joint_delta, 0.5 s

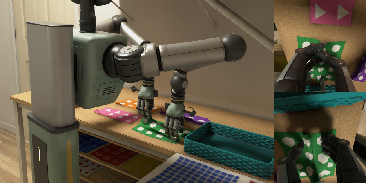R joints 107 45 -121 133 -68 -2 -15, 371 -207 805, -3 0 -100, -99 -16 3, 50, tips 0 -56 145, 23 11 146, 0 11 146, -23 11 147. L joints 107 6 -108 116 -68 8 28, 376 -22 839, -1 0 -100, 99 15 -1, 0, tips 0 2 142, 23 0 143, 0 -12 148, -23 1 143. Torso joints 646. Base. Camera -649 -1022 1373, 66 69 -28, 73 -69 3

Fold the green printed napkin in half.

R489498496495505489496499t500500500i500500500m500500500r500500500 L500500500499500500499500t500493496i500500501m500512495r500500499 B500500500
